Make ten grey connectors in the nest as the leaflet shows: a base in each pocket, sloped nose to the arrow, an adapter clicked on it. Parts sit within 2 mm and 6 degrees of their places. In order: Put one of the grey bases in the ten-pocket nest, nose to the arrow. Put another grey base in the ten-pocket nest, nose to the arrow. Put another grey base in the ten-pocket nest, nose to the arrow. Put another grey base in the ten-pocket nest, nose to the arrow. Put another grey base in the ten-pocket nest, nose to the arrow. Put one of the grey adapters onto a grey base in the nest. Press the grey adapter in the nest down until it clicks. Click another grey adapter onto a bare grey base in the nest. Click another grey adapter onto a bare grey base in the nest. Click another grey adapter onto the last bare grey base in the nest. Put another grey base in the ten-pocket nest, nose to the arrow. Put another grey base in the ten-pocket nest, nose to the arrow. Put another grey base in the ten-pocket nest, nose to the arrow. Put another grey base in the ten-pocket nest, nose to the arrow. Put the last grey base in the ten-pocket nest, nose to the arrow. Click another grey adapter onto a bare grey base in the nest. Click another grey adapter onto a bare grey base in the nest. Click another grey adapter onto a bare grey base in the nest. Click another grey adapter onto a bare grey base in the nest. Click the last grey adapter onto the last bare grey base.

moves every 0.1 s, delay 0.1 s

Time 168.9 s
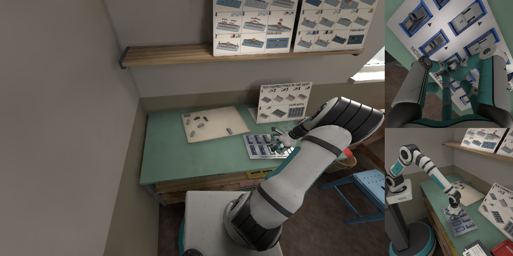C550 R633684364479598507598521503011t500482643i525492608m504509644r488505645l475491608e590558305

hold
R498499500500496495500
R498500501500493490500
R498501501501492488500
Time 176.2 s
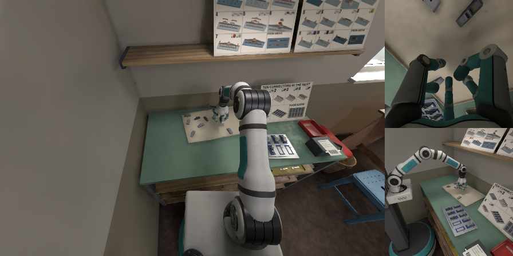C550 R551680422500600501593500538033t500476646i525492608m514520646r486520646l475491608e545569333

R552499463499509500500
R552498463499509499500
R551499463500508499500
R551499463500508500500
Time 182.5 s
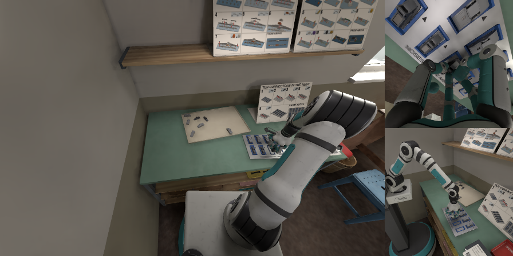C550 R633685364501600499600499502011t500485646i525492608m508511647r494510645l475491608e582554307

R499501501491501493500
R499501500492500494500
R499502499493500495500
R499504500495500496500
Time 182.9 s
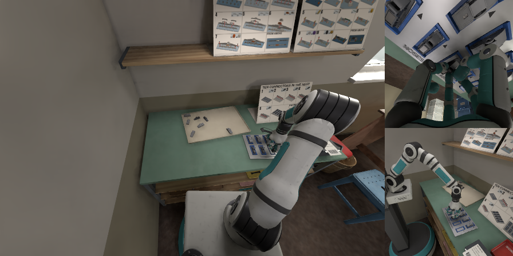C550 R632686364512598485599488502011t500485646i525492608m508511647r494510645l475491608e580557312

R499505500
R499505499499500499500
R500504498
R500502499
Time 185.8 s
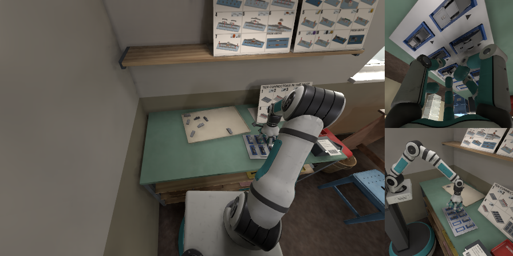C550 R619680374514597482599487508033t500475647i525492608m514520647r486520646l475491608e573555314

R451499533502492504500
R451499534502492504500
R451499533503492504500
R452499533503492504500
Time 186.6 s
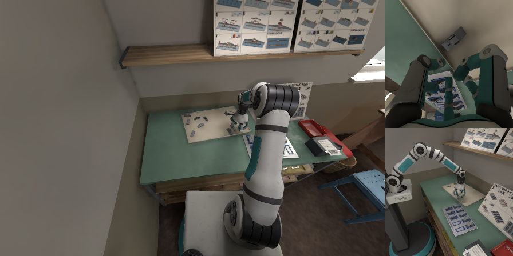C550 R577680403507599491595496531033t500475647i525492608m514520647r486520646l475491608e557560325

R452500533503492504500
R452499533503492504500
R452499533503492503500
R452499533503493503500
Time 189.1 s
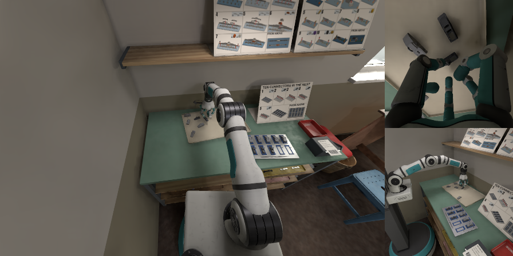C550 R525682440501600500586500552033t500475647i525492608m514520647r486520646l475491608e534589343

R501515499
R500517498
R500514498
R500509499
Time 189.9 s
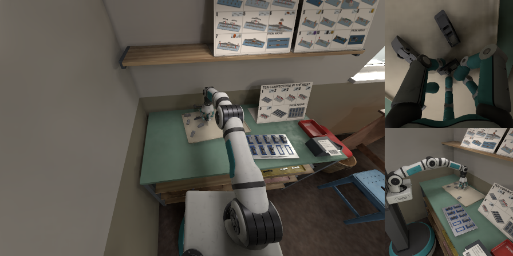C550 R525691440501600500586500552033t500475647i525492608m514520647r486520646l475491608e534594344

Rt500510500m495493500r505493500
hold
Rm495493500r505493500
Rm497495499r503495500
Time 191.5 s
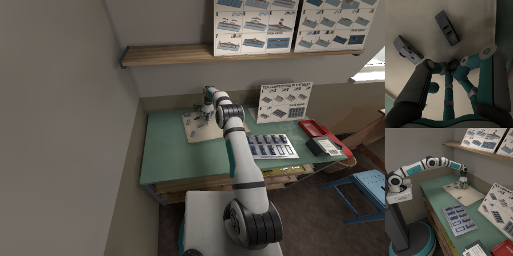C550 R525688440500600500586500552012t500485646i525492608m508511647r492511646l475491608e534593344

R518477489500490500500
R529483482500484500500
R538490475500478500500
R546494471500472500500
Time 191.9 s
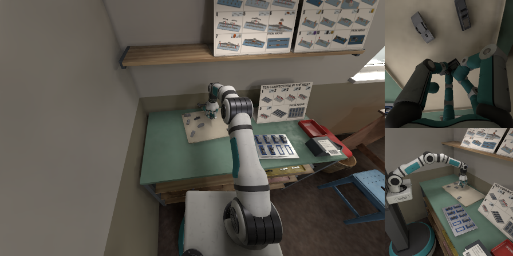C550 R534681434500600500575500567012t500485646i525492608m508511647r492511646l475491608e538582340

R550496468500468500500
R551498467499466500500
R551499467499465500500
R551499468500465500500
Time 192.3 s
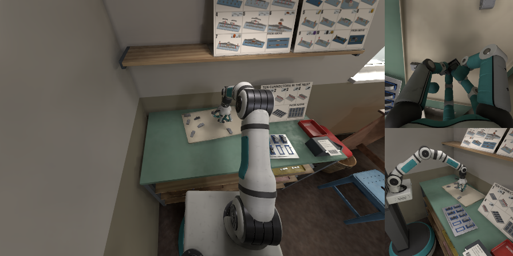C550 R555680421500600500536500593012t500485646i525492608m508511647r492511646l475491608e547568333

R552499467500465500500
R552499467500465500500
R551499467499465500500
R551499468499464499500
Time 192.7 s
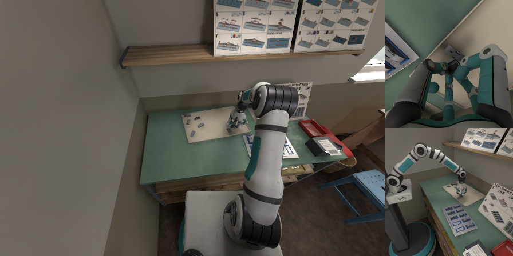C550 R577680408499600501484499599012t500485646i525492608m508511647r492511646l475491608e557560326

R551499468500464499500
R551499467500465500500
R551499467500465500500
R551499468500465499500
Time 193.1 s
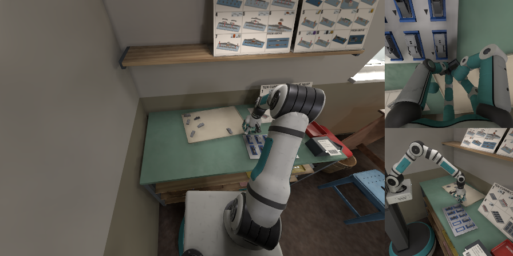C550 R599680394499600500437499578012t500485646i525492608m508511647r492511646l475491608e566556319

R551499468500465499500
R551499468500465499500
R550500467500466500500
R547500469500470500500
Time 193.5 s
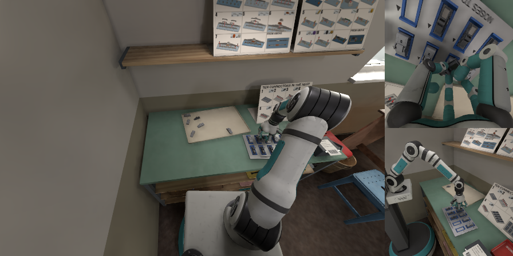C550 R621680381499600501407499536012t500485646i525492608m508511647r492511646l475491608e576555313

R544501472500475499500
R538502476500481499500
R532504479500486499500
R525506483
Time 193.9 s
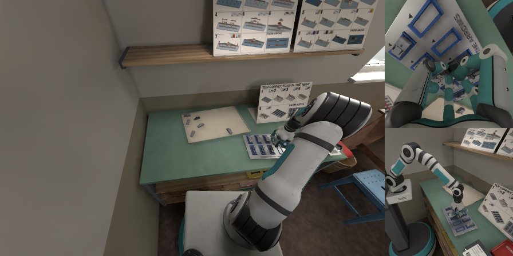C550 R639681370499600500400499503012t500485646i525492608m508511647r492511646l475491608e584557309

R520507487500498500500
R513506491
R507505493500500499500
R503502496
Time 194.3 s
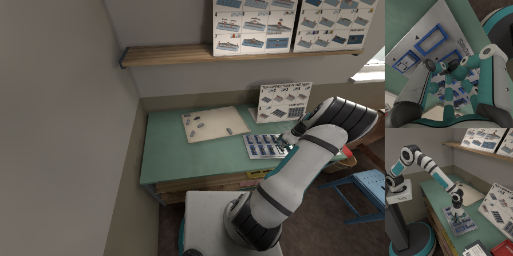C550 R646684365499600500400499499012t500485646i525492608m508511647r492511646l475491608e589559307

hold
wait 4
R498499500
hold
R498499499
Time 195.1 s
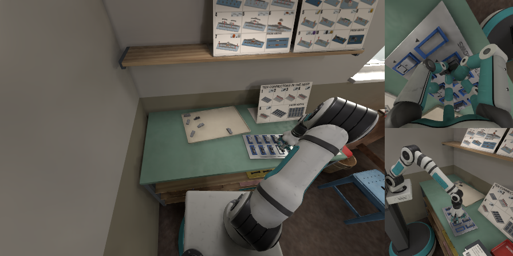C550 R647685364500600500400500499012t500485646i525492608m508511647r492511646l475491608e590560307

hold
hold
R500502499499500500500
R500505500
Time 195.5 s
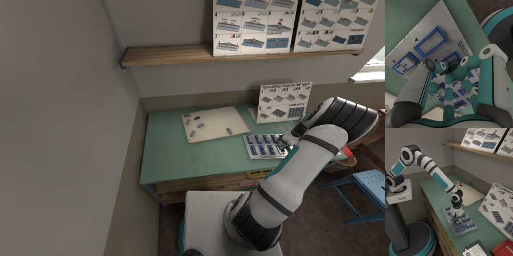C550 R647685364500600500400500499012t500485646i525492608m508511647r492511646l475491608e590559307

R499507500
R499507499
R499506499
R500504499
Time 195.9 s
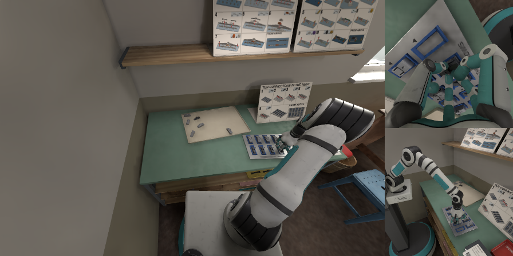C550 R647688364500600499400500499012t500485646i525492608m508511647r492511646l475491608e591561308

R500502499500500500500
hold
R499500499
hold
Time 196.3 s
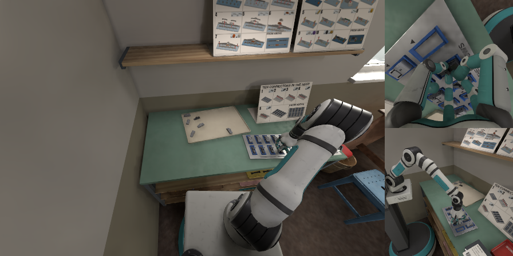C550 R647689364499600499400499499012t500485646i525492608m507511647r492511646l475491608e591562309

hold
Rt500492500m505507500r495507500
Rt500487499
Rt500489497m505507500r495507500
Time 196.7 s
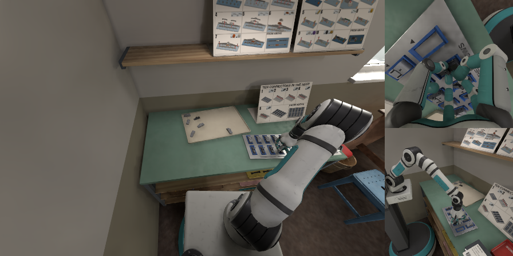C550 R647689364500600499400500499014t500484646i525492608m508511646r491511646l475491608e591562309

Rt500492499m506508500r494508500
Rt500500501m503504500r497504500
Rt500502502r499502501
Rt500503502m500500501
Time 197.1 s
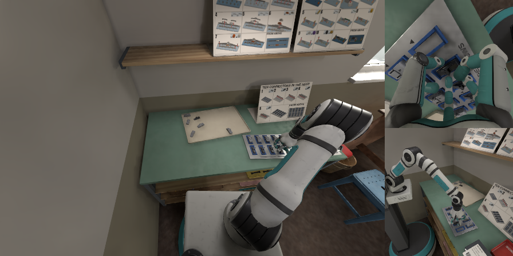C550 R647689364499600499400499499036t500473645i525492608m514520646r485520646l475491608e591562309

Rt500502501
hold
hold
R499489499
R498479500
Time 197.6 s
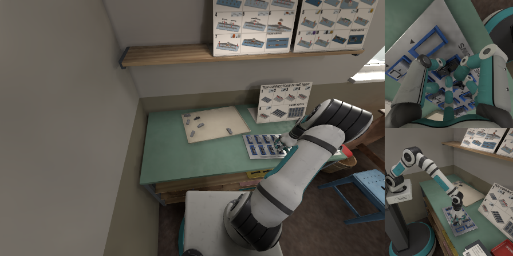C550 R647689364500600499400499499034t500475647i525492608m514520647r485520647l475491608e591562309

R490476504500502500500
R480481510500504500500
R468488517500506500500
R458493522500508500500
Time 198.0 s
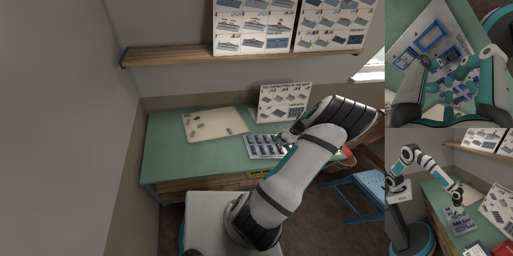C550 R643681367500600499400500502033t500475647i525492608m514520647r486520647l475491608e587558308

R451497525500511500500
R448498527500513500500
R446499529500513500500
R446499529500513500500
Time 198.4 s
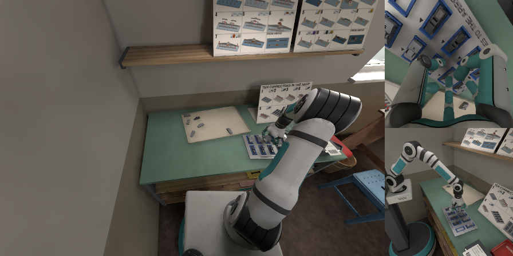C550 R623680377500600499401500517033t500475647i525492608m514520647r486520647l475491608e578554311

R446499528500513500500
R446499528501513501500
R446499529501514501500
R446499529500514500500
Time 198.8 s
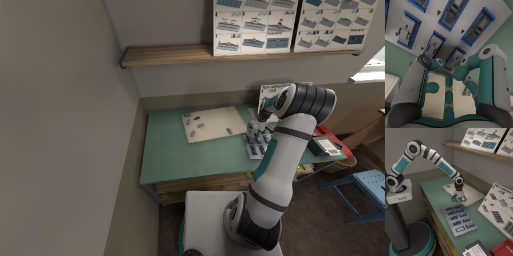C550 R600680390500600499407500536033t500475647i525492608m514520647r486520647l475491608e568554317

R446499529500513500500
R447500529501513500500
R447499528501513501500
R447499528501513501500
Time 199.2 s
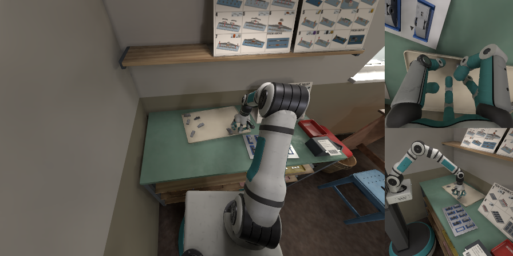C550 R577680403501600499416501554033t500475647i525492608m514520647r486520647l475491608e557557323

R447499529501514500500
R447500529500514500500
R447499529500513501500
R447499529501513501500
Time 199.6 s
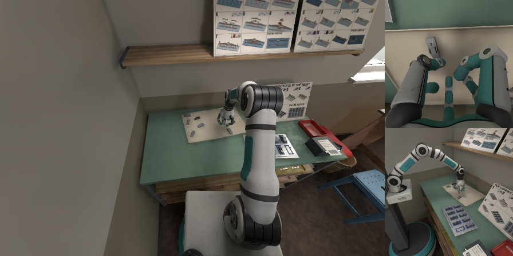C550 R554680415501600499429501570033t500475647i525492608m514520647r486520647l475491608e547563329

R447499528501513500500
R447499528501513500500
R450500527501511501500
R455500525501509501500
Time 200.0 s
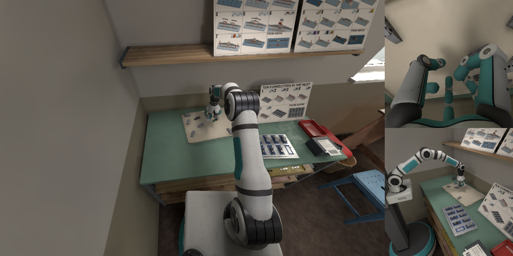C550 R530680428501600499444501583033t500475647i525492608m514520647r486520647l475491608e537573336

R461501521501507500500
R466501518501505500500
R473503514500503501500
R479503512
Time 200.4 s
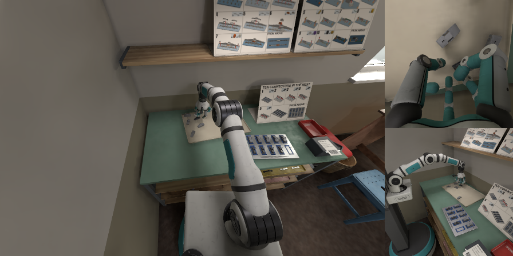C550 R513680438501600500453501588033t500475647i525492608m514520647r486520647l475491608e529587341

R485504508
R491503504
R497501501
hold
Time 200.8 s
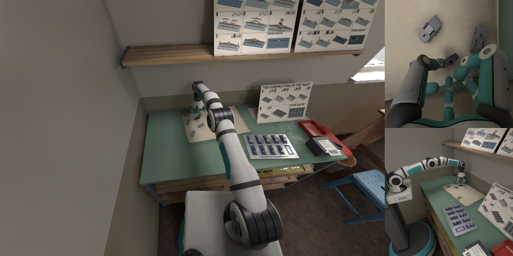C550 R505682442500600499454501589033t500475647i525492608m514520647r486520647l475491608e526598344

hold
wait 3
R502498499
hold
R502499498
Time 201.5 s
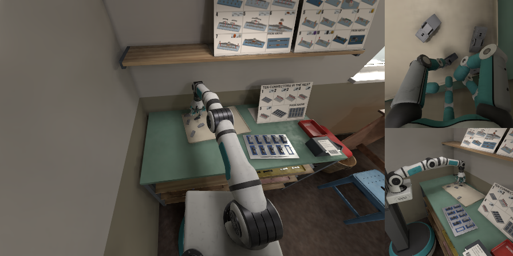C550 R505682442500600500454500589033t500475647i525492608m514520647r486520647l475491608e526599344

hold
hold
R501507499
R501516498
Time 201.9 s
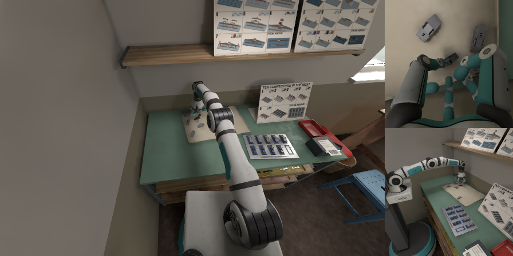C550 R506682442500600500454500589033t500475647i525492608m514520647r486520647l475491608e526598344

R501518498
R501513498
R501510498
R501506499
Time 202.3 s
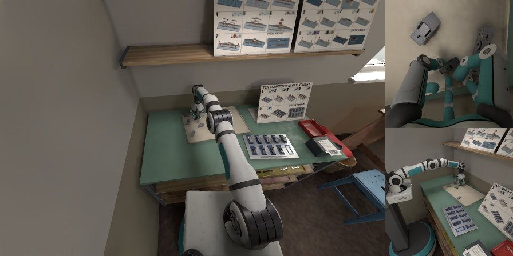C550 R506689442500600499454501589033t500475647i525492608m514520647r486520647l475491608e526602345

hold
hold
hold
Rt500510500m495493500r505493500
hold
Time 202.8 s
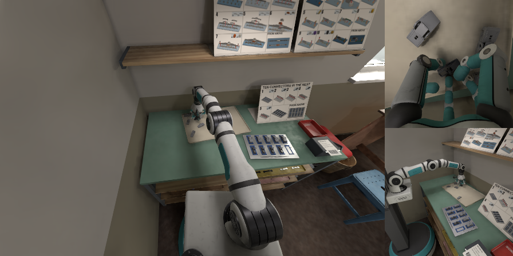C550 R506691442500600500454500589033t500475647i525492608m514520647r486520647l475491608e526603345

Rm495492500r505492500
Rr503495499
Rt500502500
Rt500503499m498496498r503497498
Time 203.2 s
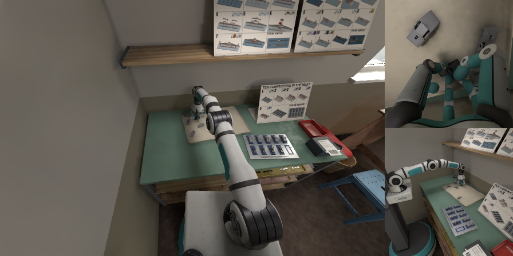C550 R506691442500600500454500589016t500484647i525492608m509513648r490513647l475491608e526603345

Rt500504498m497495497r504496498
Rt500505497m497494496r504495497
Rt500506497m496494496r504494497
Rt500507496m496494496r503493497
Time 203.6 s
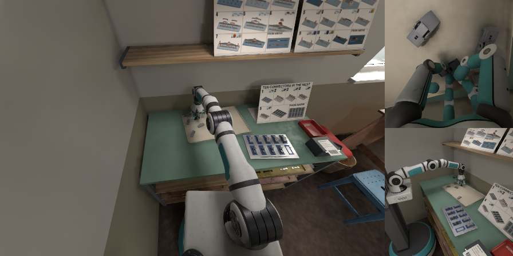C550 R506691442500600500454500589013t500485647i525492608m508512646r492512647l475491608e526603345

Rt500508496r502493497
hold
R501497498
R501489498
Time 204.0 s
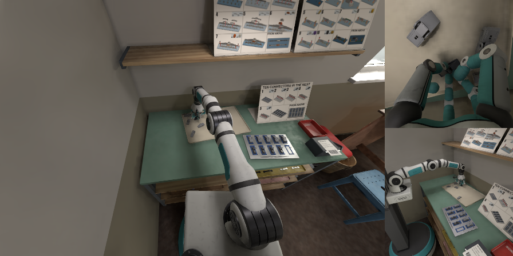C550 R506691442500600500454500589012t500485647i525492608m508512646r492511647l475491608e526603345

R502479498501501500500
R510475494501503500500
R520477489500506500500
R533483483499511500500
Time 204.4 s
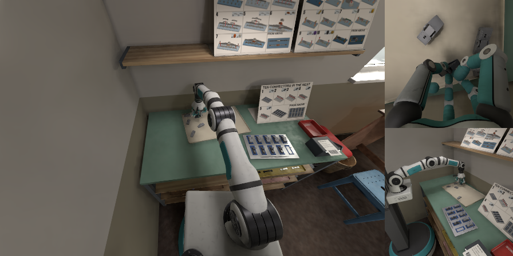C550 R508683440500600500457500590012t500485647i525492608m508512646r492511647l475491608e526595344

R543490479500514500500
R550495475500518500500
R554497472500521500500
R557498471500522500500
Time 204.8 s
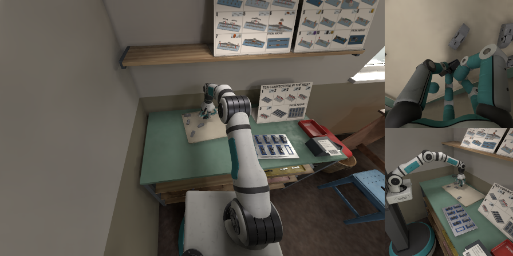C550 R524680433500600500475500597012t500485647i525492608m507512646r492511647l475491608e534578339

R557498472500523500500
R556498472499523500500
R556499472499522500500
R557499471500522500500
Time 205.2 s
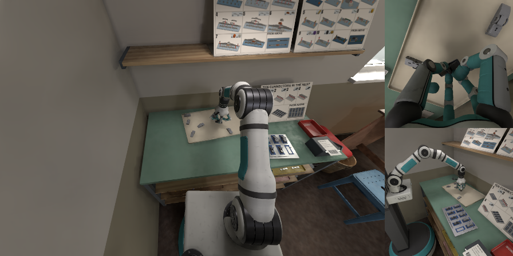C550 R551680420500600500513500599012t500485647i525492608m507512646r492511647l475491608e545566332

R557499471500522500500
R556499472499522500500
R556499472499523499500
R556499472500523499500
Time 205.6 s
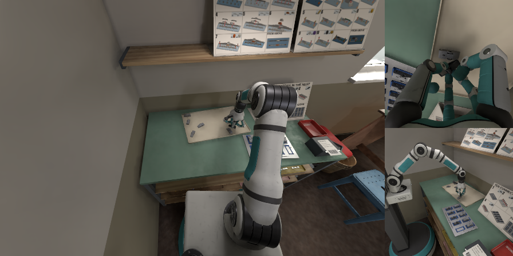C550 R575680408499600500545500589012t500485647i525492608m507512646r492511647l475491608e556560326

R556498471500522500500
R556499471500522500500
R556499472500522499500
R555499472499522499500
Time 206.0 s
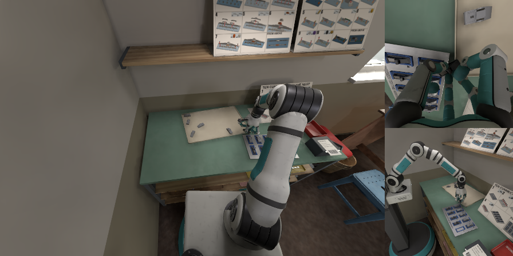C550 R596680398499600501569500573012t500485647i525492608m507512646r492511647l475491608e566557320

R555499472499523500500
R556500472500523500500
R556500471500522499500
R555499472500522499500
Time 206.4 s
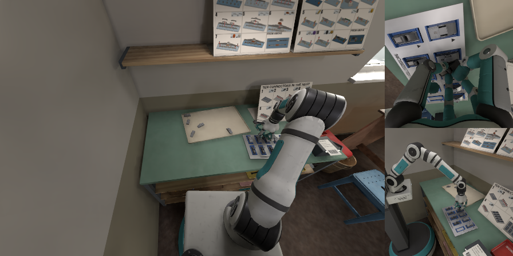C550 R623680384499600500591501542012t500485647i525492608m507512646r492511647l475491608e577558315

R554499473500522500500
R552500473500519500500
R548500475500516499500
R542502478500512499500
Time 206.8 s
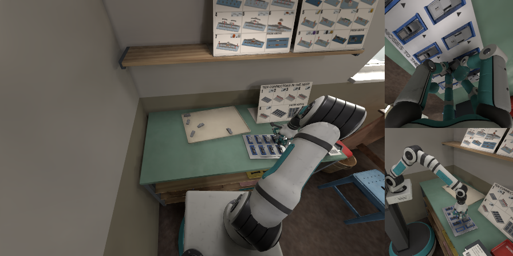C550 R646680373499600501599501513012t500485647i525492608m507512646r492511647l475491608e587561311

R535504481500508499500
R528506485499505499500
R521507489
R514507493500500500500
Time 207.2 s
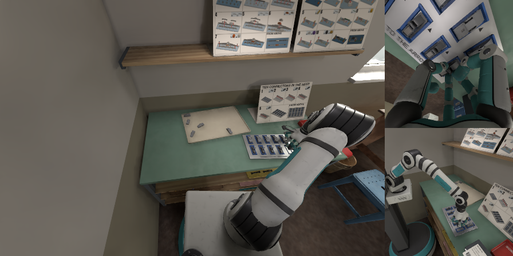C550 R659682366500600500600500502012t500485647i525492608m507512646r492511647l475491608e595565308

R508504495
R503502496
hold
hold
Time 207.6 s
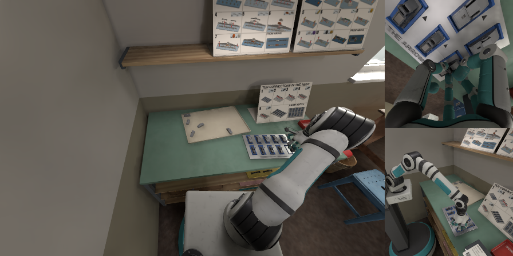C550 R664685364499600500600501502012t500485647i525492608m507512646r492511647l475491608e598568308

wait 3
R498498500
R497498500
hold
hold
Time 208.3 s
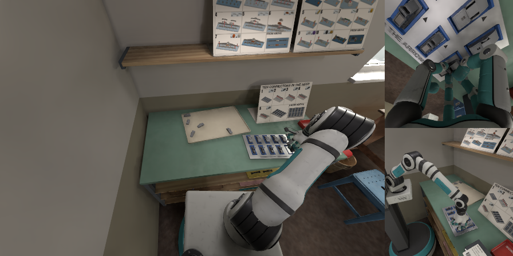C550 R663684364499600500600501502012t500485647i525492608m507512646r492511647l475491608e598568308

hold
R500503499499499502500
R500506500497498503500
R500507500497499503500
R499507500498499502500
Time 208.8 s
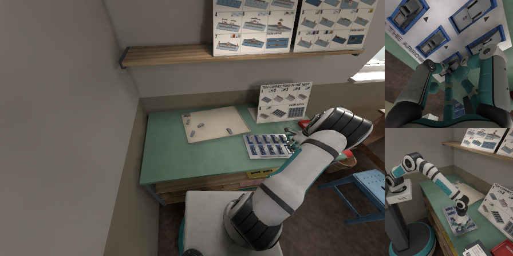C550 R663686364497600498600503503012t500485647i525492608m507512646r492511647l475491608e599570309

R499505499
R499504499
R499502500
hold
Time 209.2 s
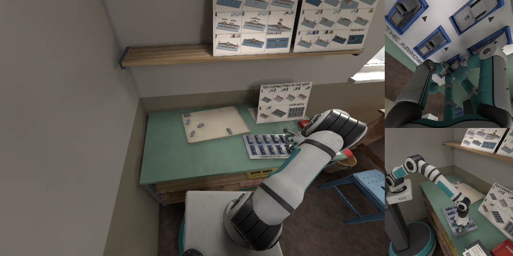C550 R663689364495600496600505504012t500485647i525492608m507512646r492511647l475491608e600573310

hold
R499499499
hold
hold
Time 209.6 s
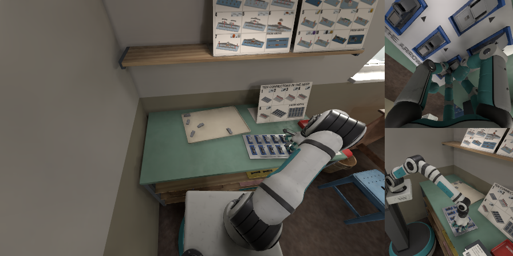C550 R663689365495600496600505504012t500485647i525492608m507512646r492511647l475491608e600574310

Rt500489498m505507500r495507500
hold
Rt500489497m505507500
Rt500490500m506507500r495507500
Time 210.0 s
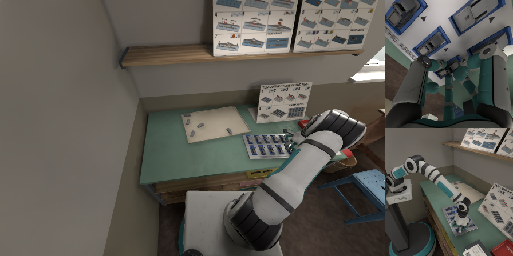C550 R663689365495600496600505504022t500478645i525492608m510515645r490514646l475491608e600574310

Rt500497502m504505501r496506500
Rt500500502r497504500
Rm501501501
Rt500502500
